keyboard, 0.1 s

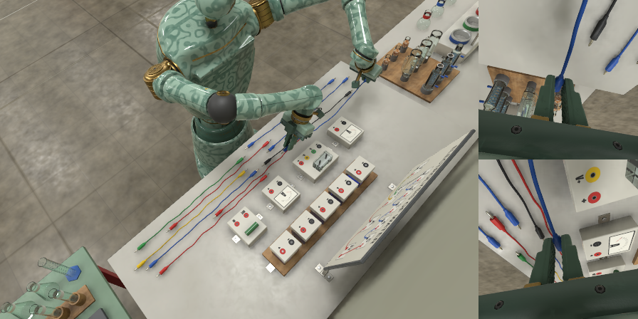R 74 973 634, -31 91 -26, 63 -1 -78, 10. L 410 976 935, 30 90 31, -70 0 71, 10. Base. Camera 1854, -9 85 51, 99 11 0

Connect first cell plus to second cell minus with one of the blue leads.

R> a2 r17 i2 e1 l3 x10 L> a6 r17 s4 k3 q1 j3 x10
